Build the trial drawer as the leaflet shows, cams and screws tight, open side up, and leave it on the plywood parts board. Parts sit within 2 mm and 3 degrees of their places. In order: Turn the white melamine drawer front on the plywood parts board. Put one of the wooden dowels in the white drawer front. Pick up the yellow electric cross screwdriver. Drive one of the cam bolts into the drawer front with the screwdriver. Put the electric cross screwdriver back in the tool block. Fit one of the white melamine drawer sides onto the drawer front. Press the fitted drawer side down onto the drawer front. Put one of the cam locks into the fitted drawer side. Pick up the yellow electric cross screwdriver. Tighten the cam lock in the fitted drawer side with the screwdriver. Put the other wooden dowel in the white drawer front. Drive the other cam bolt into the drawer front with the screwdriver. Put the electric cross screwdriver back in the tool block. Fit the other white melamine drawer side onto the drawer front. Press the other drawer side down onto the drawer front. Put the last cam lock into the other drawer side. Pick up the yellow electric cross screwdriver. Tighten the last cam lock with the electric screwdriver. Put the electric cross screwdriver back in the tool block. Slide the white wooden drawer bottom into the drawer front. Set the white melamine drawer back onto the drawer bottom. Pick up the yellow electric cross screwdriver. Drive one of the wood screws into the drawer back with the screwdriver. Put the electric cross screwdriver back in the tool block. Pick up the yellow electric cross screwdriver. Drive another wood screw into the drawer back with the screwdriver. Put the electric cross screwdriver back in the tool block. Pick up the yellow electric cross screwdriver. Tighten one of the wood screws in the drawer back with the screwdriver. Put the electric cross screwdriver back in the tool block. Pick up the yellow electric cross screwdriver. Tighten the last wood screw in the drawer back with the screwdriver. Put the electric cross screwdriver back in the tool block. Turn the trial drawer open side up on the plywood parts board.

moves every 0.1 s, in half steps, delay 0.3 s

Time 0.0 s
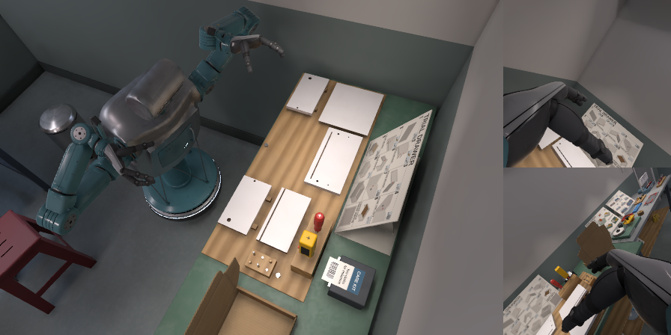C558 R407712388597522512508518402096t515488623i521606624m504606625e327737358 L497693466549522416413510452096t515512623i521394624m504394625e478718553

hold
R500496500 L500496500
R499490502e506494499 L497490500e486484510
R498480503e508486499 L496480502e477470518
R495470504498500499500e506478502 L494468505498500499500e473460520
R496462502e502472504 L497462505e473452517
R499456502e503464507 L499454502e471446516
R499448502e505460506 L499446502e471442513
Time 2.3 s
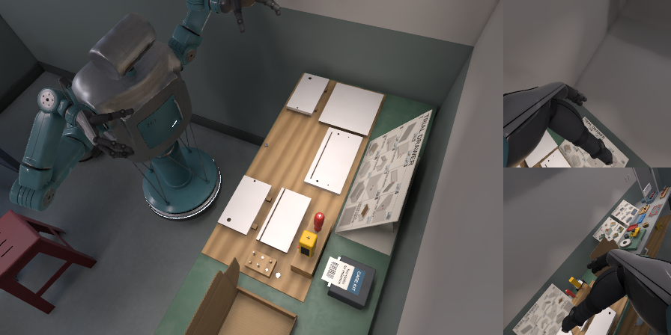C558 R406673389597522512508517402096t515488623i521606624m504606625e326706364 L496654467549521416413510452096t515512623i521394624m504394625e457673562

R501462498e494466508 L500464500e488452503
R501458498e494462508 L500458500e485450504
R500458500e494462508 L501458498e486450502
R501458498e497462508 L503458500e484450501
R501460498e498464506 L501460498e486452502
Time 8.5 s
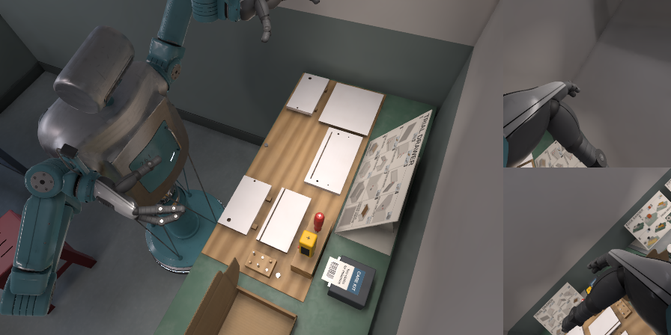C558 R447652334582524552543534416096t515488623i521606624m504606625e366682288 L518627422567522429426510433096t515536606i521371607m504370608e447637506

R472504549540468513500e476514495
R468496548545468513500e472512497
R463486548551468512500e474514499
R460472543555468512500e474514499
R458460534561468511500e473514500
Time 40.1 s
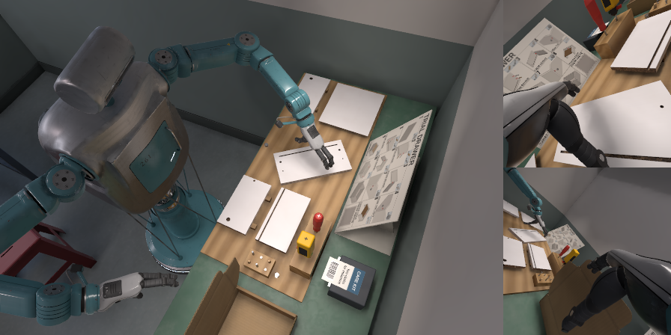C558 R423717297541591510588458522096t515488623i521606624m504606625e314680302 L534776427497600497432500573096t515536606i521370607m504369608e479710503

L503500500497416500500
L501500498500416500500e515516452
L500500500500418500500
L500500500500418500500
L500500500502418501500
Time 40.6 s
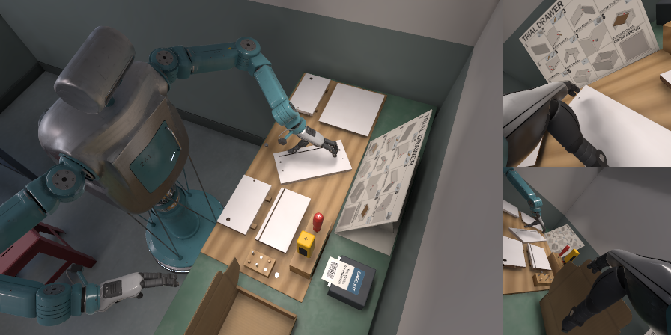C558 R423717297541591510588458522096t515488623i521606624m504606625e314680302 L535776427497599489400498506096t515536606i521370607m504369608e479714499

L500500500502418501500e513514420
L498502499502418501500
L498500499501418498500
L498502499501418496500
L498502499499418492500
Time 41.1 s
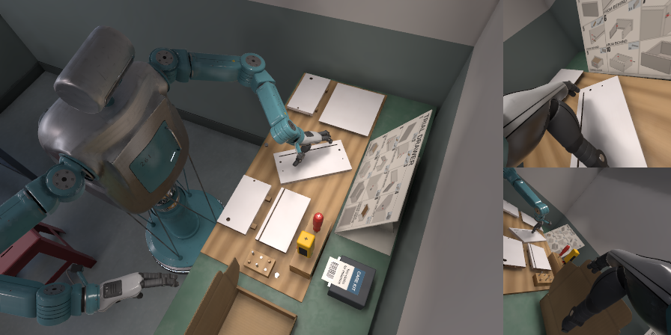C558 R423717297541591510588458522096t515488623i521606624m504606625e314680302 L535776427506599490423498436096t515536606i521370607m504369608e483719482

L497500500498420489500
L497500500500428490500e496494433
L498500499500442490500
L500498500499466494500
hold
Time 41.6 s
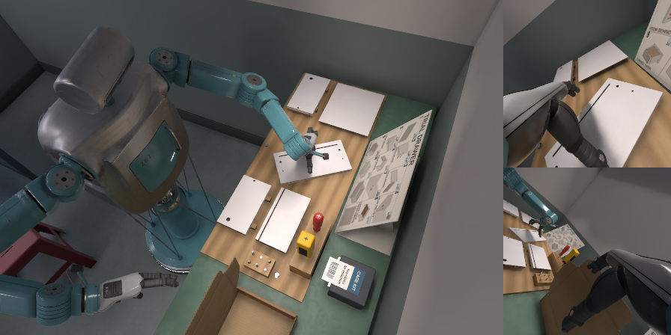C558 R423717297541591510588458522096t515488623i521606624m504606625e314680302 L535776427517599497488499401096t515536606i521370607m504369608e482722462

hold
hold
L501530498
L500556500
L498560499
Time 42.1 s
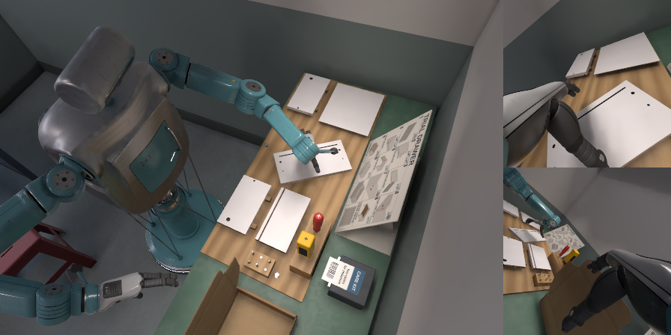C558 R423717297541591510588458522096t515488623i521606624m504606625e314680302 L535775428521598502516498401096t515536606i521370607m504369608e482721454

L500548500
L500536500
L500528500
L498516499
L500506500
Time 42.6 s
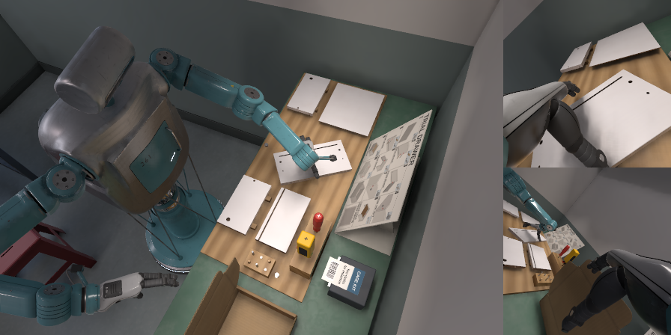C558 R423717297541591510588458522096t515488623i521606624m504606625e314680302 L535787428521598502516498401096t515536606i521370607m504369608e479724450

hold
hold
L501498498502498504500i500503503m500503503
L502496497504496508500i500508507m500509507
L502496497t500498501i500503503m500503502
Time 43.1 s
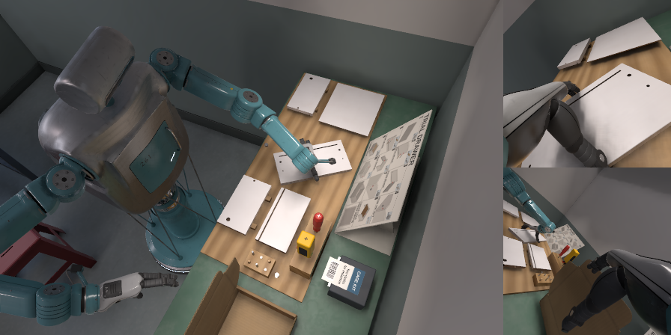C558 R423717297541591510588458522096t515488623i521606624m504606625e314680302 L535790427521598501516498401096t515537606i521370607m504369608e478726449

Lt500494505i500502501m500501500
Lt500492506i500502501m500500499
Lt500494505i500502501
Lm500501500
Li500502501m500501500
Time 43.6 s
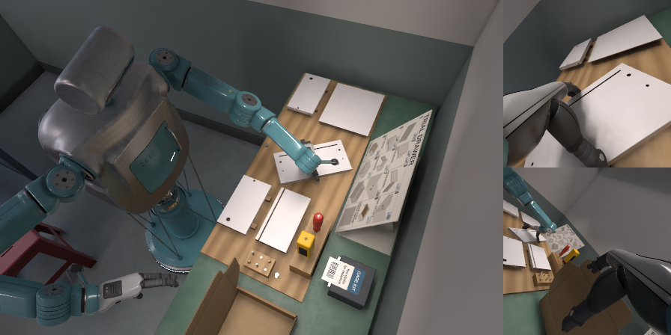C558 R423717297541591510588458522096t515488623i521606624m504606625e314680302 L535790427517598503518500402096t515535607i521374611m504374611e477724444

Lm500501501
Li500503502
hold
hold
L499502502
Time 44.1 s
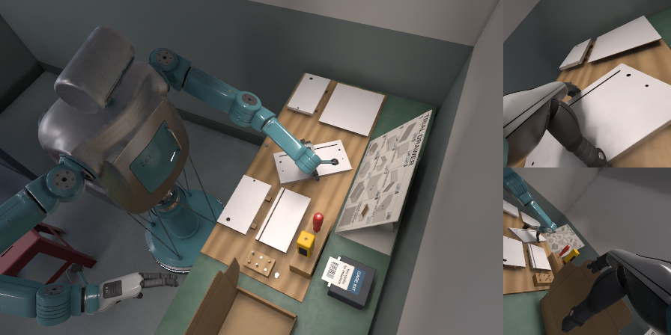C558 R423717297541591510588458522096t515488623i521606624m504606625e314680302 L535790427518598503517500402096t515532610i521375611m504374611e477723444

L499504502502502501500
L498506503500512503500
L497504505500524503500
L495504507500532503500t497497501
L494504505500534503500
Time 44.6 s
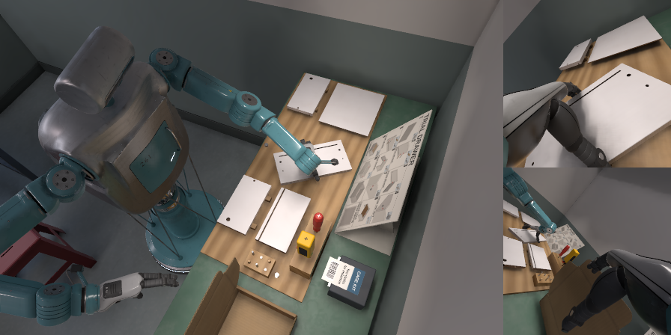C558 R423717297541591510588458522096t515488623i521606624m504606625e314680302 L535790427517598504517501401096t516533610i521375611m504375612e477724444

L494504505502536504500
L494506505502536504500
L494506505503534502500e505500545
L492506504503534502500t496497502i503503502
L492506504502536504500
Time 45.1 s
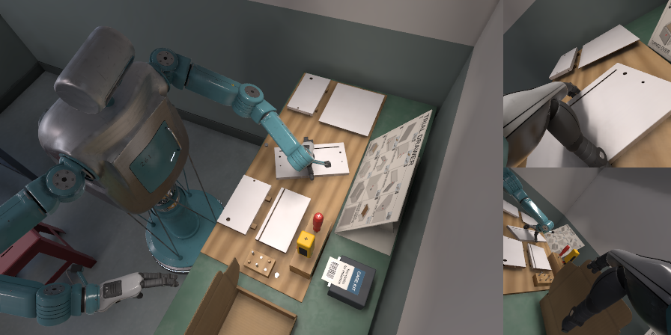C558 R423717297541591510588458522096t515488623i521606624m504606625e314680302 L534790429516599500492501400096t516533609i520375611m504375612e479727457

L494506505502536504500
L494506505502536504500
L495506504502536501500
L495506504502534501500
L494506505502534504500
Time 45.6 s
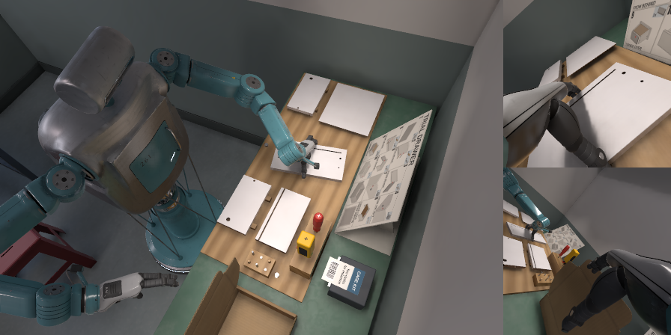C558 R423717297541591510588457522096t515488623i521606624m504606625e314680302 L533790430513599496463501407096t516533609i521375611m504375612e480727469

L492506504502536504500
L492506504502536501500
L494506505502536501500e500488537
L494506505502536504500
L491506506503536502500
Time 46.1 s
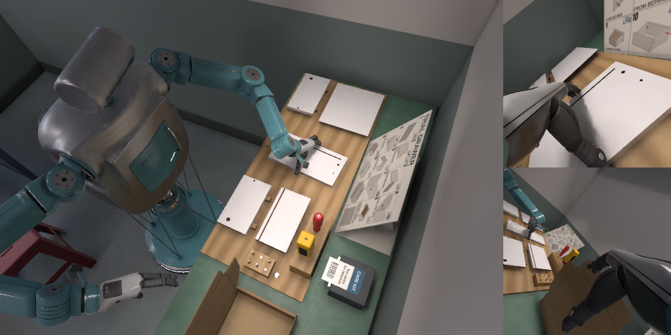C558 R423717297541591510588458522096t515488623i521606624m504606625e314680302 L531790431509599494438501422096t515533609i522374611m504375612e480726478

L489506505502536501500
L488506506502536501500
L488506506502536501500
L488506506502534501500
L487506508502534501500
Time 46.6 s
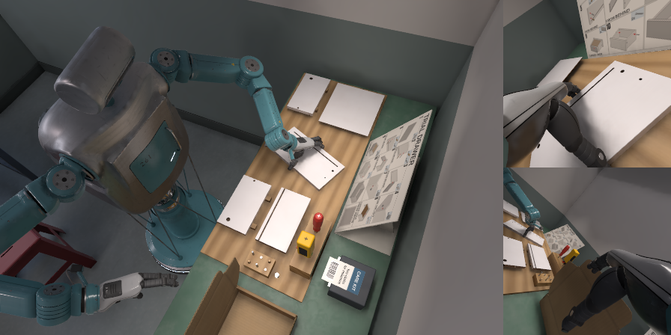C558 R423717297541591510588458522096t515488623i521606624m504606625e314680302 L530790432506600493417501444096t515533609i522374611m504375612e480724488

L485506507500536500500
L485506507500536500500
L488506506502536501500t498498502i500504503e492482531
L488506506503536500500
L488506506503536500500
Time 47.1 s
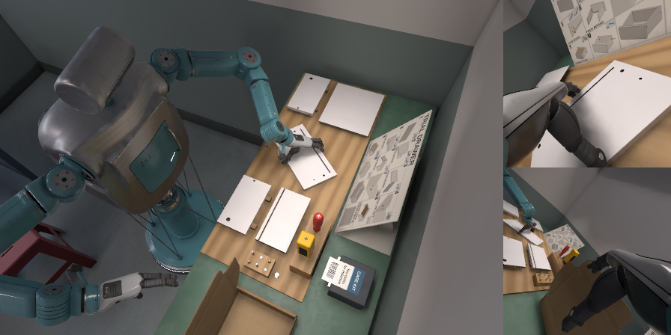C558 R423717297541591510588457522096t515488623i521606624m504606625e314680302 L527790434503600492405501470096t515533609i522374611m504375612e478721497

L485506507502536501500
L487504508500534500500
L485504507500534500500
L487504505500536500500
L487504505500536500500
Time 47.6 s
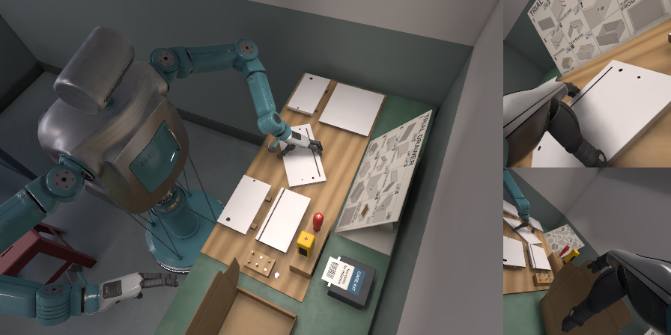C558 R423717297541591510588458522096t515488623i521606624m504606625e314680302 L524790436501600494400501500096t516534609i521374611m504375612e476717504

L487506505502536501500i502505502
L487506505502534501500
L488504506500530500500
L489504505500526500500
hold
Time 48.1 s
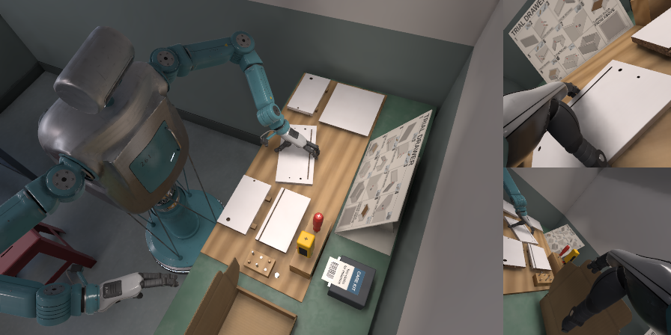C558 R423717297541591510588458522096t515488623i521606624m504606625e314680302 L520790438499600494404500529096t516534609i520374611m504375612e473714511

L497504500500508500500
hold
hold
hold
hold
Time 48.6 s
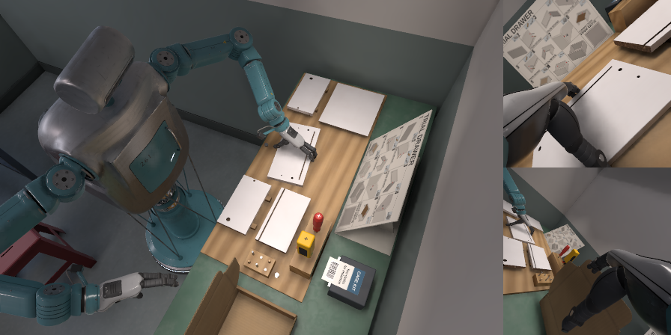C558 R423717297541591510588458522096t515488623i521606624m504606625e314680302 L519790438498600495410500544096t516534609i521375611m504375612e472712513

hold
L498504499500508500500
L497504498498516499500
L496504499498520499500
L496504499500518500500
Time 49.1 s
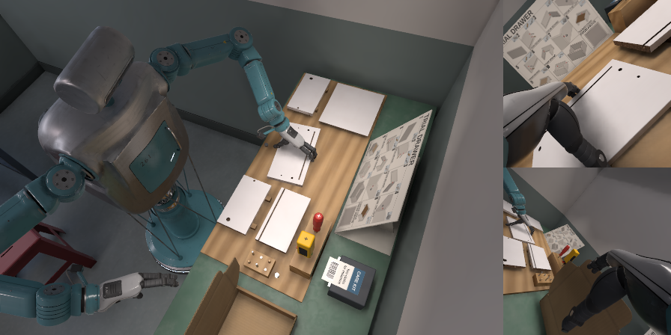C558 R423717297541591510588458522096t515488623i521606624m504606625e314680302 L519790438498600495410500545096t516534609i521375611m504375612e472712513

L498504499500512500500
hold
L498504499
hold
hold
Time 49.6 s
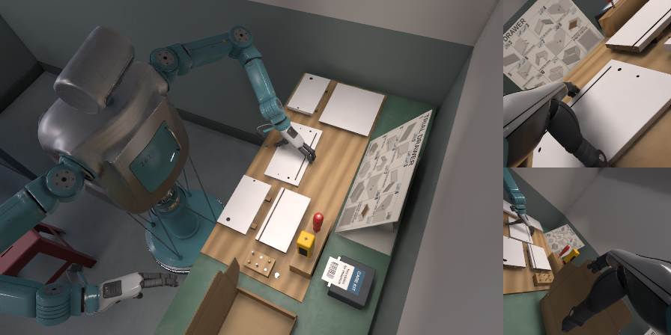C558 R423717297541591510588458522096t515488623i521606624m504606625e314680302 L518790438497600495416500554096t516534609i521375610m504375612e471711514

Li502504503
Lt499499501i501502501
Lt500500499i500500499
Lt500501499i500499499m500499499
Lt499502498i500498499m500498498
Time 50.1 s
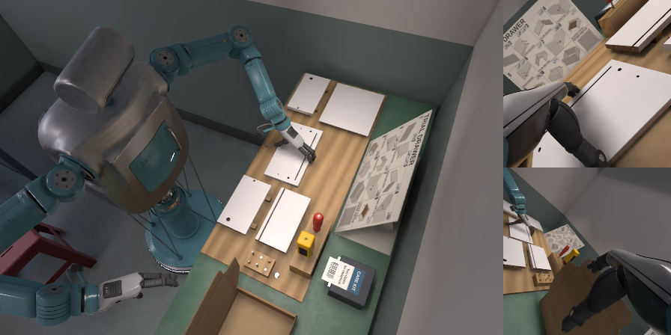C558 R423717297541591510588458522096t515488623i521606624m504606625e314680302 L518790438497600495416500554096t516534609i521375610m504375612e471711514

Lt499502498i500498499m500496497
hold
Lt500502498
Lt499501498
L500488500t500501499
